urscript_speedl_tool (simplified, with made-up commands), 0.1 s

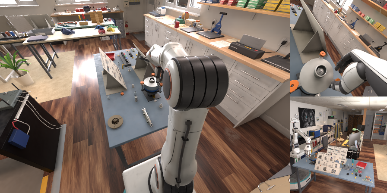R 122 517 691, 0 100 0, 60 0 80, 41, tips 22 31 178, 34 93 178, 9 94 178, -14 58 93, -31 56 84. Base. Head -22 45. Camera 689, 0 71 71, 100 0 0

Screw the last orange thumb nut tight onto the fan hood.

speedl(in_tool([-0.020, 0.056, 0.003, 0.00, 0.00, 0.00]), a=5)
rq_move(201)
set_thumb([-0.002, 0.017, -0.004])
set_index([0.000, 0.000, 0.000])
set_middle([0.000, 0.000, 0.000])
set_ring([0.000, -0.010, 0.014])
set_little([0.000, 0.000, 0.000])
set_base([0.000, 0.000, 0.00])
set_head([0.00, 0.00])
